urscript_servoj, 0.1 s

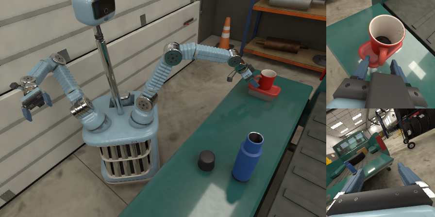R joints -16 -55 -20 139 36 29 127, 319 -262 237, 87 49 -7, 45 -84 -32, 94. L joints 64 3 -20 82 -3 34 3, 111 832 106, 5 67 -74, 100 -7 0, 61. Torso joints 252. Camera 1011 262 815, -73 3 -68, 9 99 -6
servoj([-0.2841, -0.9614, -0.3442, 2.4210, 0.6237, 0.5147, 2.2173]) # right
rq_move(0) # right
servoj([1.1236, 0.0471, -0.3541, 1.4246, -0.0519, 0.5903, 0.0529]) # left
rq_move(89) # left
set_torso([0.252])

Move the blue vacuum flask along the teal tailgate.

servoj([1.0749, -0.0807, -0.3120, 1.5378, -0.1902, 0.6073, 0.1491]) # left
rq_move(0) # left
